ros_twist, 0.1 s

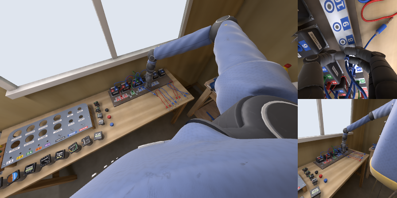R 772 -298 60, 9 11 -99, -96 28 -6, 0, tips 0 -16 159, 15 1 155, -15 13 161. Base. Head -24 57. Camera 123 -36 867, 50 -22 -84, -40 -92 0

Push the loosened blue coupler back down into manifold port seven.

twist: {linear: {x: 0.004, y: 0.008, z: 0.011}, angular: {x: 0.00, y: 0.00, z: 0.00}}
gripper: {position: 0.000}
thumb: {thumb_x: 0.000, thumb_y: 0.000, thumb_z: 0.000}
index: {index_x: 0.000, index_y: 0.000, index_z: 0.000}
middle: {middle_x: 0.000, middle_y: 0.000, middle_z: 0.000}
cmd_vel: {linear: {x: 0.000, y: 0.000}, angular: {z: 0.00}}
head: {pan: 0.00, tilt: 0.00}
